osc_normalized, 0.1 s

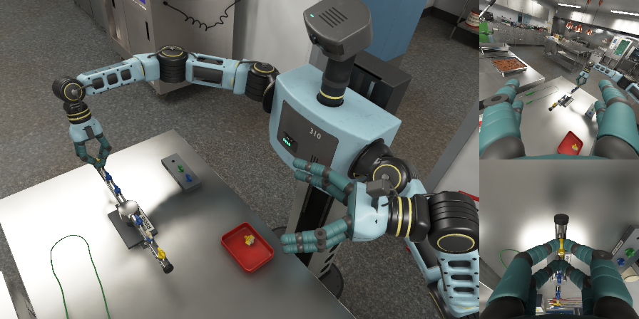R 557 -378 966, -2 31 -95, -100 -4 1, 0, tips 19 -5 130, 19 12 130, -19 5 130, -19 -5 130. L 413 230 1291, 60 -78 -19, -74 -63 24, 112, tips 19 66 131, 19 -66 131, -19 -66 131, -19 66 131. Base. Camera 723 439 1738, -47 -53 -70, -79 61 6

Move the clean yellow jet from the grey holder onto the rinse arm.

[0.000, 0.000, 0.000, -0.001, -0.002, -0.139, 1.00, 0.000, 0.000, 0.000, 0.000, 0.000, 0.000, 0.000, 0.000, 0.000, 0.000, 0.000, 0.000, 0.000, 0.000, 0.000, 0.000, 0.000, 0.000, -1.00, 0.000, 0.000, 0.000, 0.000, 0.000, 0.000, 0.000, 0.000, 0.000, 0.000, 0.000, 0.000, 0.000, 0.000, 0.000]
